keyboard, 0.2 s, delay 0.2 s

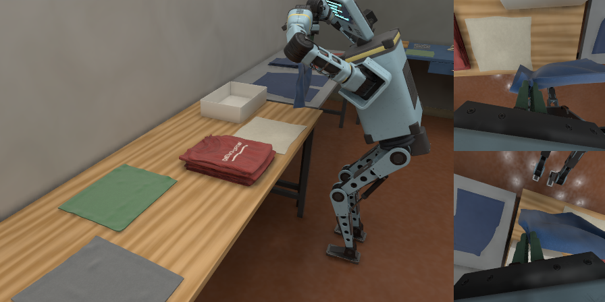R 462 429 2024, 0 100 -1, 6 -1 -100, 6. L 359 434 1810, 0 100 0, 68 0 74, 6. Base. Camera 813, 0 47 88, 100 0 0

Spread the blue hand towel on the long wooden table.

R> x1 L> x1
